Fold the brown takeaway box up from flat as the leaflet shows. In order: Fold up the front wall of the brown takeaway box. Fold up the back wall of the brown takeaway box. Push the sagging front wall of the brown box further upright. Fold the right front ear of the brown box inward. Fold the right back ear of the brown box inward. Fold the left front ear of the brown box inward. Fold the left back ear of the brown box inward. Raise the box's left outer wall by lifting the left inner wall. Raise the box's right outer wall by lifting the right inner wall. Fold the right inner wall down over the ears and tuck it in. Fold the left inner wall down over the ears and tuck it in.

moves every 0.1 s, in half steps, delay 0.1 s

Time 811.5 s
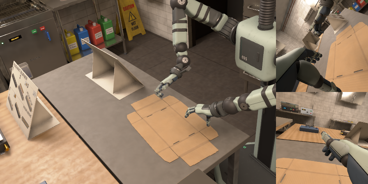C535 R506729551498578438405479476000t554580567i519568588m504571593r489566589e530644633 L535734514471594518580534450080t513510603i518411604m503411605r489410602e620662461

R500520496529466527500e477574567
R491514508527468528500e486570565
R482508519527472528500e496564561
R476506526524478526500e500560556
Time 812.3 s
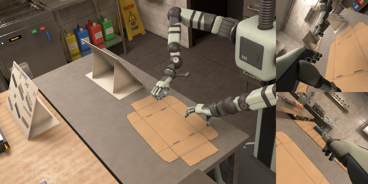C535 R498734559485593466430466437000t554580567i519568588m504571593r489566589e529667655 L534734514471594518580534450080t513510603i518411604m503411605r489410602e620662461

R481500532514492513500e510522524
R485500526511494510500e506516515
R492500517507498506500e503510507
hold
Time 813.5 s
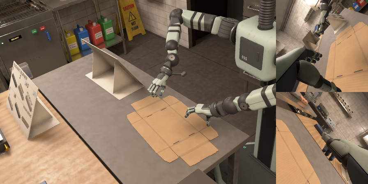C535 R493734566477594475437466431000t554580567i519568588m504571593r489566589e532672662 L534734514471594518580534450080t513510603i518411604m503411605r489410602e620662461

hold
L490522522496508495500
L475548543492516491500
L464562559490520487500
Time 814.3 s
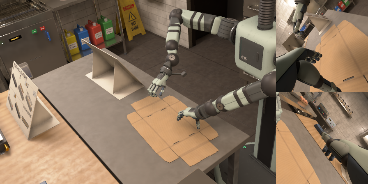C535 R493734566477594475437466431000t554580567i519568588m504571593r489566589e532672662 L524754531487598512571517431080t513510603i518411604m503411605r489410602e593667476

L472554551491518489500
L484534533
L496512511497504499500
hold
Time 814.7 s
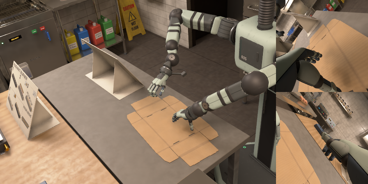C535 R493735566477594474437466431000t554580567i519568588m504571593r489566589e532672662 L520762539494599508566511425080t513510603i518411604m503411605r489410602e584672484

hold
L504498498
hold
L502498499
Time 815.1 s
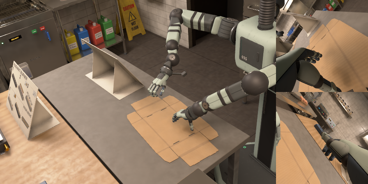C535 R493734566477594475437466431000t554580567i519568588m504571593r489566589e532672662 L520761539493599508565510425080t513510603i518411604m503411605r489410602e584671485

L503498497
hold
hold
hold
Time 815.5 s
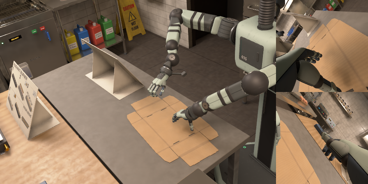C535 R493734566477594474437466431000t554580567i519568588m504571593r489566589e532672662 L520761538493599508565510425080t513510603i518411604m503411605r489410602e584671484

hold
Ri500492496m500491496r500492496 L501516502
Ri500495496m500494496r500495496 L501534502
Rt499501500i500495496m500494496r500495496 L503542501e494540502
Rt498502500i500495497m500495497r501495497 L506534493
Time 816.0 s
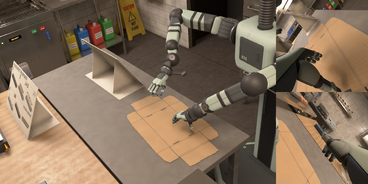C535 R493734566477594474437466431000t554580567i519562585m504565590r489561586e532672662 L520765539493599508565510425080t513510603i518411604m503411605r489410602e583674485

Rt496502500i500494497m500494496r501495497 L525520467
Rt496502499i500494496m500493496r500494496 L548510434500502500500
Rt502499500i500498500m500498500r500498499 L559510416
R499504492m500500501 L556508417502504499500
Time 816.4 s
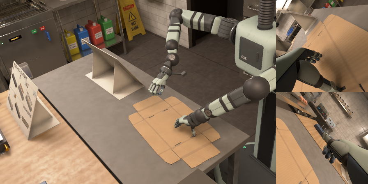C535 R493734566477594474437466431000t551582567i519557581m504559586r490555582e532672662 L524768533493599508565510425080t513509604i518411604m503410605r489410602e587676481

R483522475504506498500 L533490451500502500500t500503499
R463544455507512495500r500500501 L503470488499502498500
R451558443509516492500 L469472509496500495500
R450562439509518490500 L451490512490500491500t501500500
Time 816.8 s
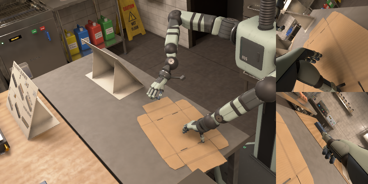C535 R489739561478595478433469432000t554581567i519556582m504559587r490555582e527672654 L530766522494600507564509424080t512511603i518411604m503410605r489410602e593672475

R449562437507520491500 L458510509487500490500t500499500
R451560436508520492500 L474522505491500493500
R454556439508518494500 L490532498494500496500
R461550445508516494500e497544403 L501532493495500498500
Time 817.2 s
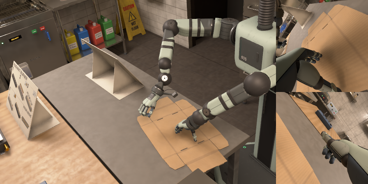C535 R478753548483598486423478441000t554580567i519556583m504559587r489555583e520675630 L522767524501600500564500423080t513510603i518411604m503410605r489410602e585672483

R477530466505510496500 L507524495497500497500
R491512489
L506520498
L506520498m499502502
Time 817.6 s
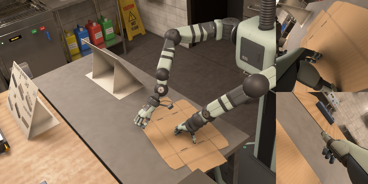C535 R473760540485599491418483446000t554580567i519556583m504559587r489555583e520681617 L521769524499600500564500423080t512510603i518411604m504409603r489410602e584674484

Lm498502503
hold
R498502501
R494502502 Lt501500500m498502503
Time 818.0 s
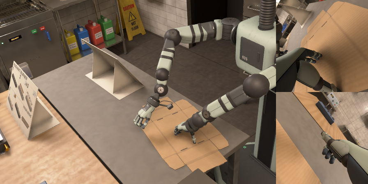C535 R473760540485598491418483446000t554580567i519556583m504559587r489555583e520681617 L521769524499600500564501423080t512511603i518411604m504409604r489410602e584674484

hold
Lm497502503
R500500500 Lm497502503
hold
Lt499500500m497502502
hold
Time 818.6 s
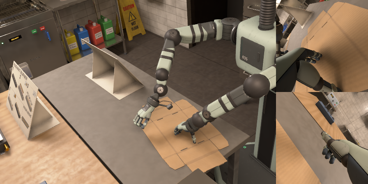C535 R472760541485598491418483446000t554580567i519556583m504559587r489555583e520681617 L521769524498600501564502423080t512511603i518411604m504410606r489410602e585674484

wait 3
R490526511500506500500 Lm496502501
R481550521500512500500
R483562521500512500500
R490558513
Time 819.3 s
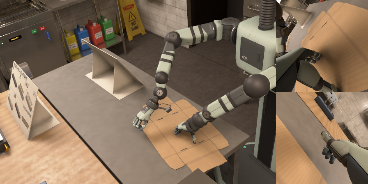C535 R470767543485598492415483450000t554580567i519556583m504559587r489555583e520684616 L521769524498600501563502423080t512511603i518411604m503410605r489410602e584675484

R496550506
R501538502500502500500
R501520502
hold
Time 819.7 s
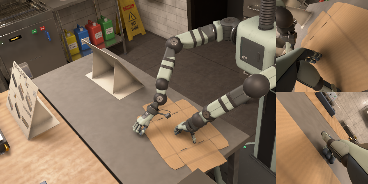C535 R469775544484598491414482453000t554580567i519556583m504558585r489555583e520690614 L521769524498600501563501423080t512511603i518411604m503410605r489410602e584675484

Rm500500502 Lm497502502
hold
Rm500500503
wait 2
Rm500500504 Lm498502502
R503512503
R514512507
R524512511m500500504
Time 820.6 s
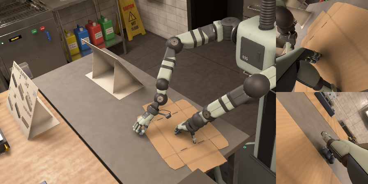C535 R469775544483598491414481453000t554580567i519556583m504559586r489555583e520690613 L521769524499600501563501423080t512511603i518411604m503410605r489410602e584675484

R530514513 Lm498503502
R526516515502498495500
R518514512507498486500m500497502
R515514509514500477500
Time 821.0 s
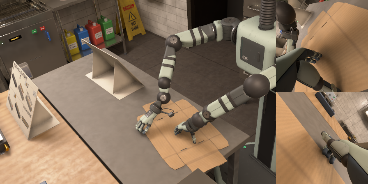C535 R473774546484598491414482453000t554580567i519556583m504564589r489555583e520689616 L521769524498600501563501423080t512511603i518411604m504410605r489410602e584675484

R512512508517500473500m500492500
R512512508515500474500m500491499
R512514508509500481500m500490498
R512516508506498489500m501488498
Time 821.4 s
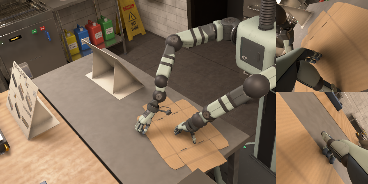C535 R474773546499600499412498452000t554580567i519556583m504564589r489555583e520687612 L521769524498600501563502423080t512511603i518411604m504410605r489410602e584675484

R513518510504498494500m501488497e501516502
Rm501487497e501514502 Lm497503502
Rm500486496
Rm500487496
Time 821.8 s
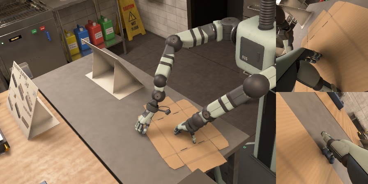C535 R473773546499600500412499452000t554580567i519556583m505562589r489555583e520687612 L521769524498600501563501423080t512511603i518411604m504410605r489410602e584674484

R513516505504498494500m499487495 Lm496503503
R513510505506498489500
R514504507510500483500m499487494
R513496505512500477500 Lm496503502
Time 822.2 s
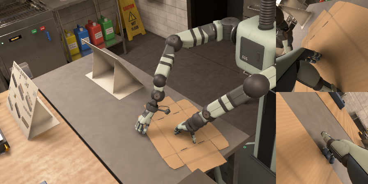C535 R474773547503600502412503452000t554580567i519556583m503559588r489555583e520687612 L521769524498600501563502423080t512511603i518411604m504411606r489410602e584674484

R512490503514500477500m501489494
R512484502512498477500
R512482502509500481500m501492495 Lm495502501
R513488501506500489500m501493495
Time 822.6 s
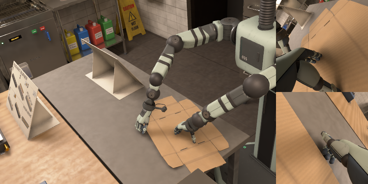C535 R475770548517598510414520453000t554580567i519556583m504556587r489555583e521685606 L521769524498600501563502422080t512511603i518411604m505411606r489410602e585674484

R511494500m501495496 Lm494501501
Rm500506503
Rm500508504
Rm499508504
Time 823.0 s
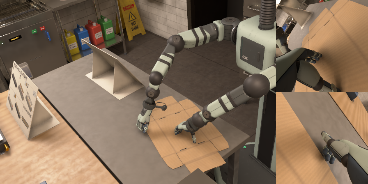C535 R476769548520597512415523453000t554580567i519556583m504554585r489555583e522683604 L521769524499600501563501422080t512511603i518411604m503410605r489410602e584674484

hold
R500502500m500502501 Lm495503502
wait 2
R499500498 Lm496504502
R497484499496500506500
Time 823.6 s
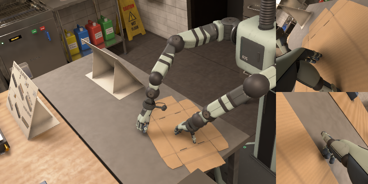C535 R476769548520597512415524453000t554580567i519556583m504559587r489555583e522684604 L521769524499600501563501422080t512511603i518411604m503409605r489410602e584674484

R494472501492502512500
R488482503488504523500
R486504504485506530500 Lm496505502
R486516502484506533500
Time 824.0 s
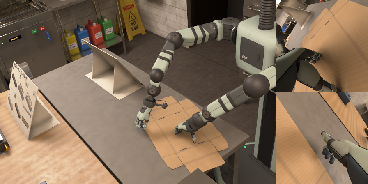C535 R474766547508600505412510454000t554580567i519556583m504559587r489555583e520681611 L521769524499600501563501422080t512511603i518411604m503409605r489410602e584675484

R486520502484506533500
R490530502486504528500e498534527
R493538503489504520500
R496542502494502511500 Lm497505502
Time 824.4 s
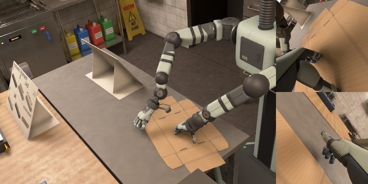C535 R471769548488599495411488457000t554580567i519556583m504559587r489555583e520685616 L521769524499600501563501422080t512511603i518411604m503410605r489410602e584674484

R500540500
R502526499
hold
hold
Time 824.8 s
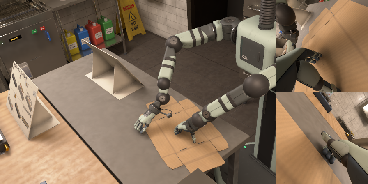C535 R471775547482598492411481459000t554580567i519556583m504558585r489555583e520690616 L521769524499600501563501422080t512511603i518411604m503410605r489410602e584675484

Rm500500503
R505514502 Lm497506502
R513512505
R524512509m500500504
R529512511 Lm498506503
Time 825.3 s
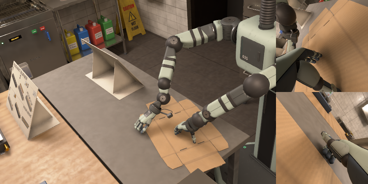C535 R471775548482598492411480459000t554580567i519556583m504560586r489555583e520690616 L521769524499600501563501422080t512511603i518411604m503410605r489410602e584675484

R529514511504498494500
R521514508507498486500
R516514506511500476500m500495501
R513510505516500467500m500492501
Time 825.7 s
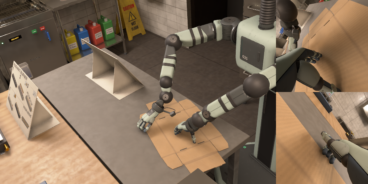C535 R475774549486599494410485458000t554580567i519556583m504565588r489555583e520688617 L521769524499600501563501423080t512511603i518411604m504410605r489410602e584675484

R513510505517498464500m500491500
R513512505512498473500m500490500
Rm500489499
Rm500488498
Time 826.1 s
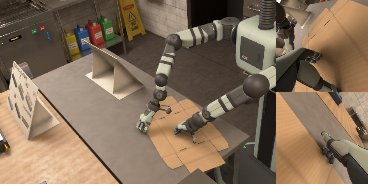C535 R475773549502600501409503458000t554580567i519556583m504564589r489555583e520686613 L521769524498600501563502423080t512511603i518411604m504410605r489410602e584674484

Rm501487497
R514518507503500492500m501486496
R514514507506500489500m501486495 Lm496506502
R515506504508498483500m500485495
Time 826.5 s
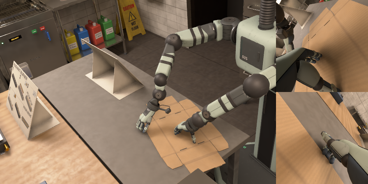C535 R475773549504600502409504458000t554580567i519556583m504563589r489555583e520686613 L521769524498600501563502422080t512511603i518411604m504410605r489410602e584674484

R515500504509498481500m500485494
R514494503509500481500m500487494
R514488503509500481500m500489494
R513482499507500482500m500491494 Lm494501502
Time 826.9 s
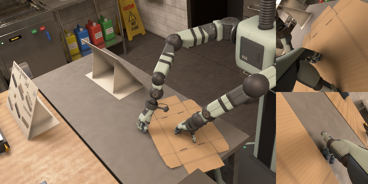C535 R476771550514599507410516459000t554580567i519556583m504556588r489555583e520685610 L521769525499600501563502422080t512511603i518411604m505414605r489410602e584674484

R508486499505500487500m500498498 Lm494500502
Rm500507503 Lm494499501
R500500500m500509504
Rm500508503 Lm495499501
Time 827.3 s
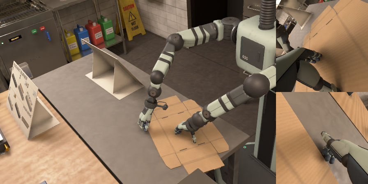C535 R479769550522597510412524459000t554580567i519556583m504553585r489555583e521683607 L521769524499600501563501422080t512511603i518411604m504413605r489410602e584674484

Lm494499502
Lm494498502
hold
Lm494498501
Lm494497501
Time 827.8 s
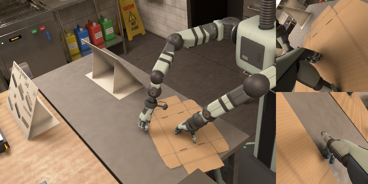C535 R479769550522597510412524459000t554580567i519556583m504559587r489555583e521683607 L521769524499600501563501422080t512511603i518411604m504412606r489410602e584674484

hold
R498492501500500504500
R496476500496502511500
R491476499493502518500e494494531
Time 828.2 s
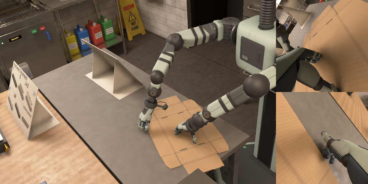C535 R478769550521597510412523459000t554580567i519556583m504559587r489555583e521682607 L521769524499600501563502422080t512511603i518411604m503410605r489410602e584674484

R487494501488504527500e494504537
R486512502486504532500e494516537 Lm496499501
R487516501485506535500
R489524500486506532500
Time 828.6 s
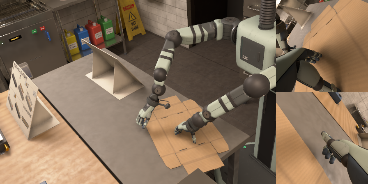C535 R476766550502600502408503460000t554580567i519556583m504559587r489555583e520682615 L521769524499600501563501422080t512511603i518411604m503410605r489410602e584674484

R491534499489504524500
R494544501494502516500
R498544501
R500532500
